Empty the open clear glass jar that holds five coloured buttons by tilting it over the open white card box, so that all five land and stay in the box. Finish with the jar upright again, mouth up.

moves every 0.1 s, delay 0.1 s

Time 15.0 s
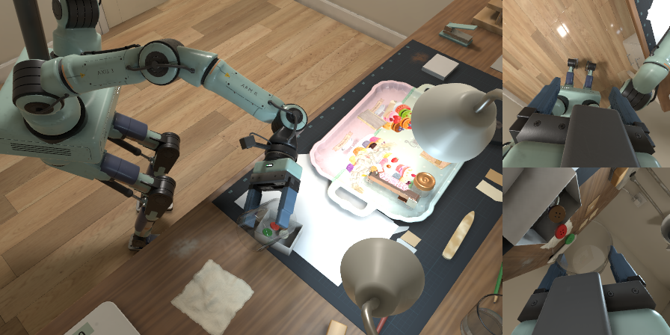C551 R503675355475526407573442464078e450639435 L464612480500600500502500400094e412592518

R503498503495500506500
R501498501497500503500
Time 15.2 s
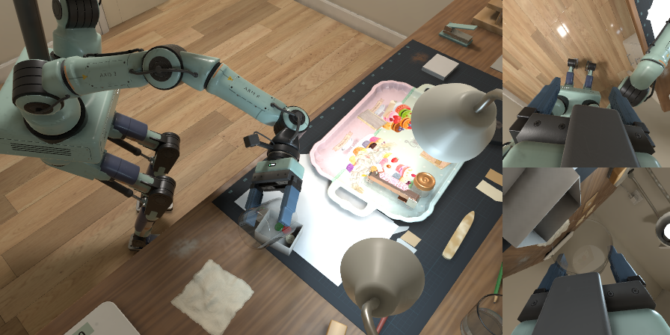C551 R503675355474521406576444467078e451642435 L464612480500600500502500400094e412592518

hold
R500499500
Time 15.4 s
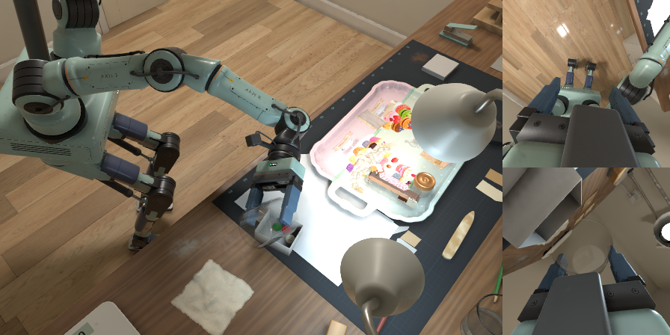C551 R503675355474519405577444468078e451644435 L464612480500600500502500400094e412592518

hold
hold
R500499499503500496500
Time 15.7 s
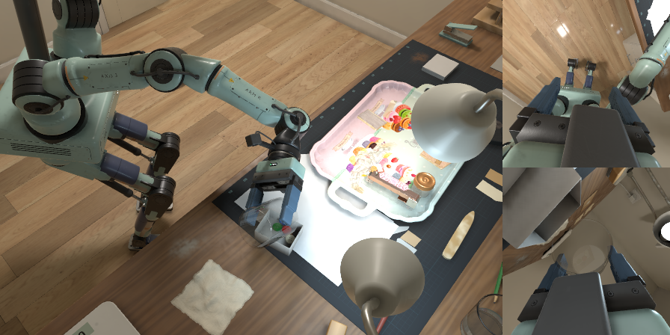C551 R504675356474519405577444468078e451644435 L464612480500600500502500400094e412592518

R501497498506501492500
R502496496510501488500
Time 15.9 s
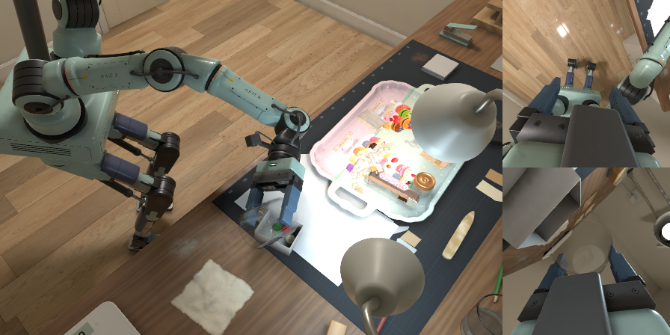C551 R504675355474521406575443467078e451644435 L465612480500600500502500400094e412592518

R503497494512501485500
R504497492513501483500
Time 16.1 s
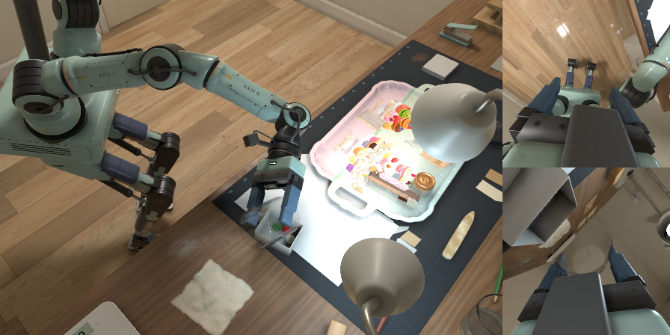C551 R504674355475528407571440463078e450641434 L464612480500600500502500400094e412592518

R505498490514501482500
R506498488514501482500
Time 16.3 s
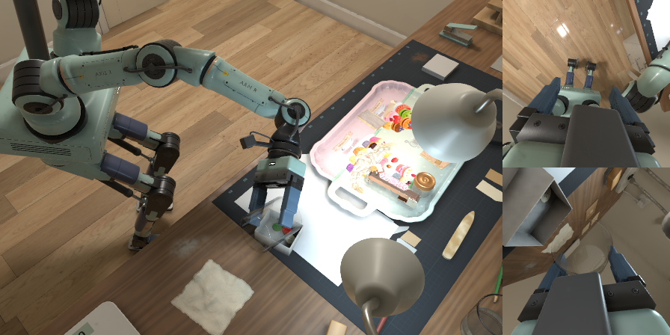C551 R505674353478538410564436457078e449638432 L464612480500600500502500400094e412592518

R507498487514501481500
R507499486514502481500
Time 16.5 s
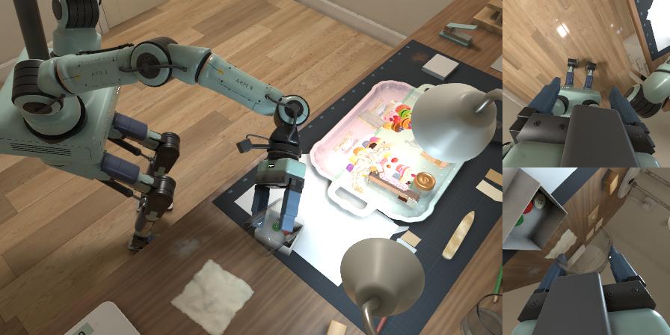C551 R506674351482548414557434451078e448634429 L464612480500600500502500400094e412592518

R507499486515502481500
R507500485515501482500
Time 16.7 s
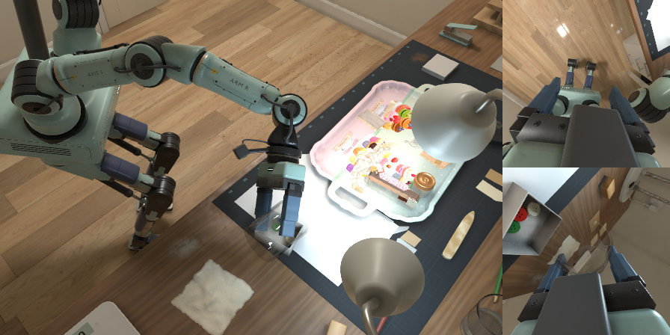C551 R507674349487557419549432445078e446632426 L464612480500600500502500400094e412592518

R508500484514501482500
R508501484514501482500
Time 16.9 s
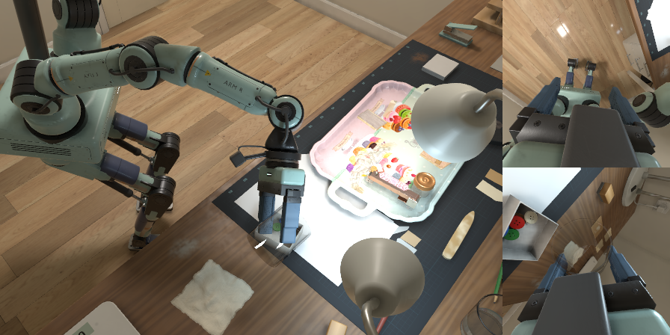C551 R508674345495567426539433437078e444629420 L464612480500600500502500400094e412592518

R508501485514501482500
R507502485514501482500
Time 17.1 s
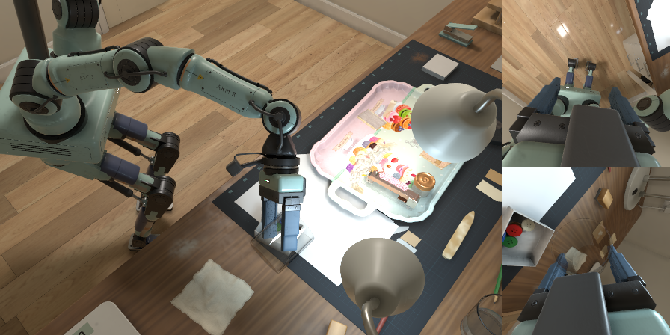C551 R510675343501573432532435431078e442627416 L464612480500600500502500400094e412592518

R507502485514501481500
R507503486514502481500
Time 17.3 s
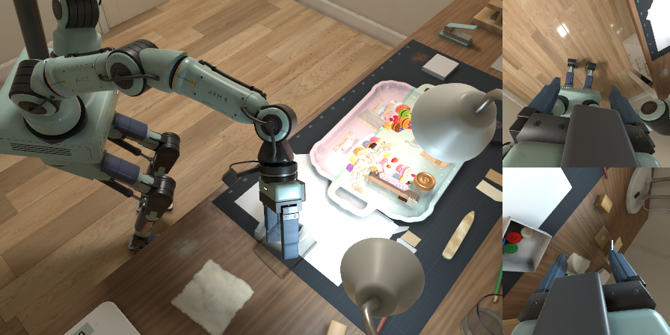C551 R511675341507577437526437427078e441627414 L464612480500600500502500400094e412592518

R507503486514501482500
R507503487514501482500
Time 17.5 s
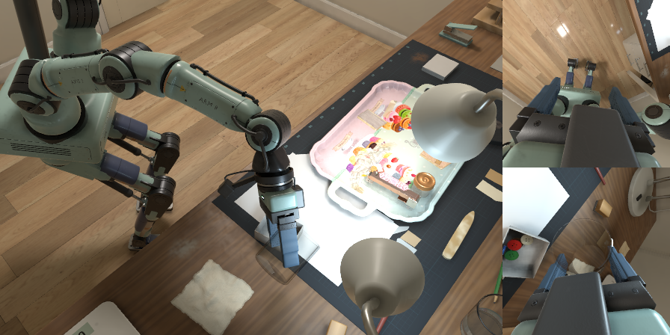C551 R512676338515581443518441421078e439625410 L464612480500600500502500400094e412592518

R506504488514501482500
R505504489515502481500
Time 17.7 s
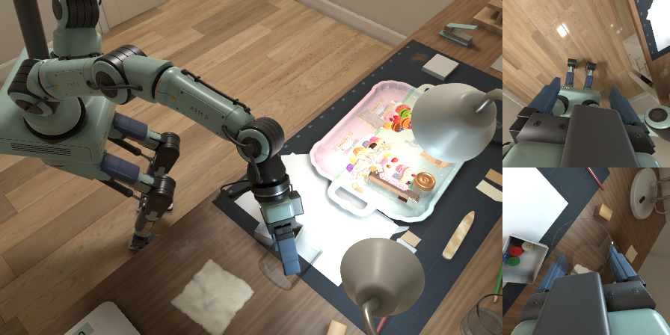C551 R513676336524583450512447416078e436625406 L465612480500600500502500400094e412592518

R505505490515502481500
R504505491514501481500
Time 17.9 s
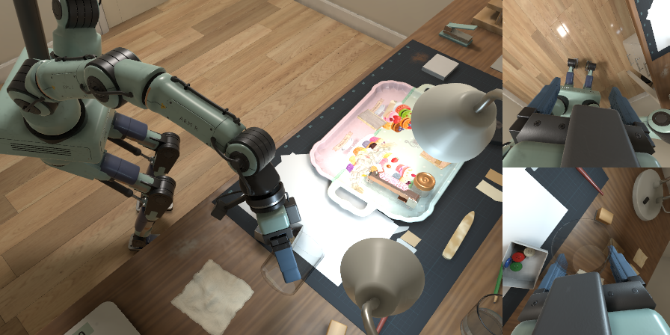C551 R514678334533584457506453412078e434624403 L464612480500600500502500400094e412592518

R504507492514501482500
R503507493514501482500
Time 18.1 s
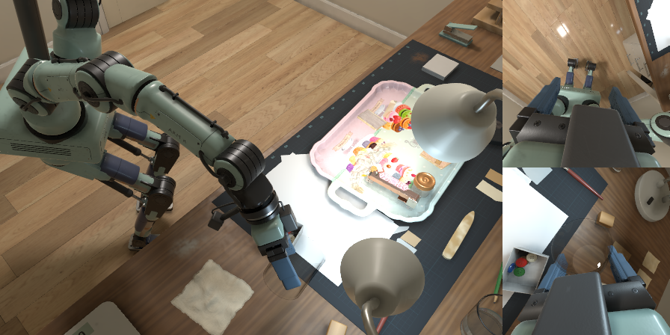C551 R515679333542584464500461408078e431623399 L464612480500600500502500400094e412592518

R503508494514501482500
R502509494514501482500
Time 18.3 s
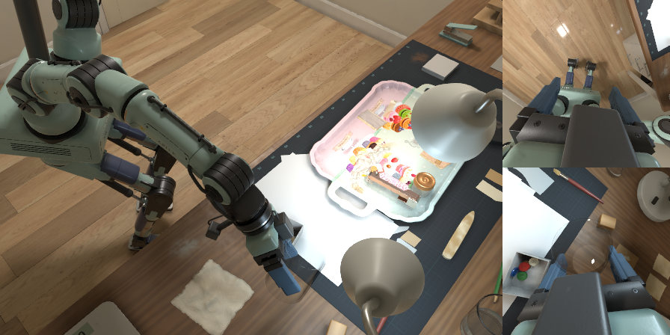C551 R516681331552581473495471404078e427623393 L464612480500600500502500400094e412592518

R502509495514502481500
R501510496515502481500
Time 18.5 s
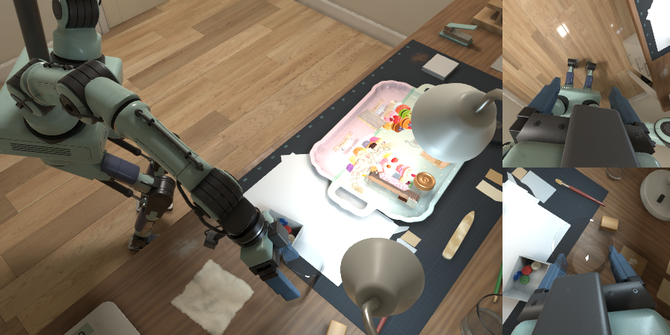C551 R516682330561577479492480402078e424623390 L464612480500600500502500400094e412592518

R501511497514502482500
R500514498512501485500
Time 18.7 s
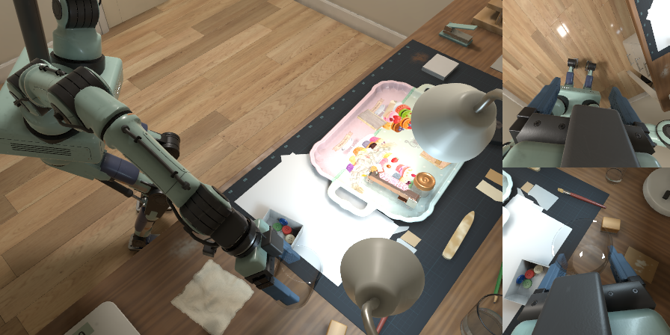C551 R516684330567573484489487401078e422623388 L464612480500600500502500400094e412592518

R500517499509501488500
R500516499506500492500
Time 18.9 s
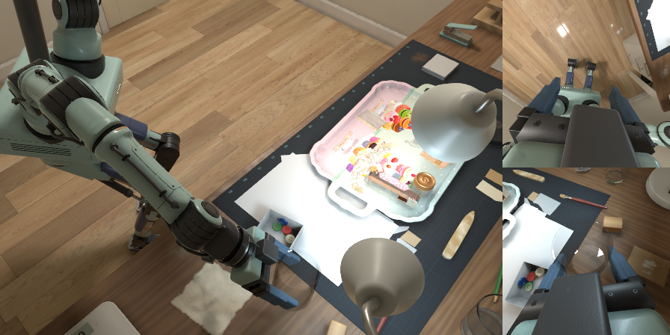C551 R516686330573568488488495401078e419625384 L464612480500600500502500400094e412592518

R500513500503500496500
R500507500
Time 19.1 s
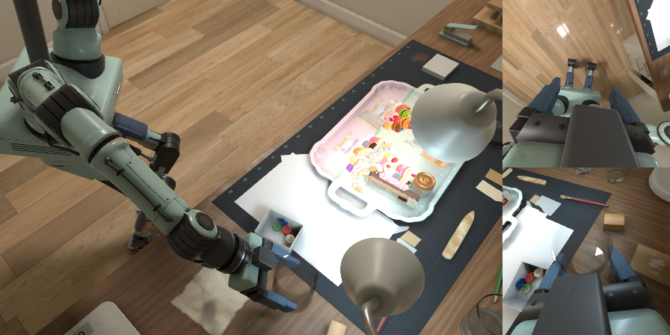C551 R516690329576565490488499401078e417627381 L464612480500600500502500400094e412592518

hold
hold
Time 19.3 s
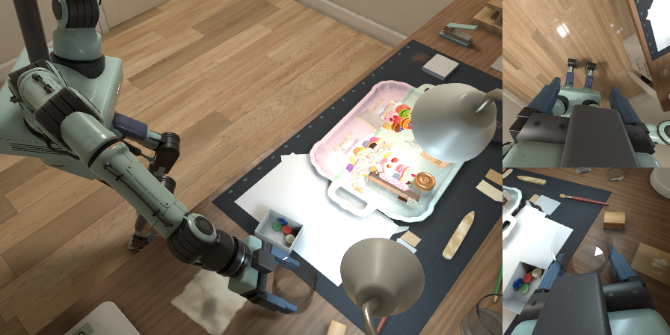C551 R516691329576564490488500401078e417628380 L464612480500600500502500400094e412592518

hold
R500501500500500500516
hold
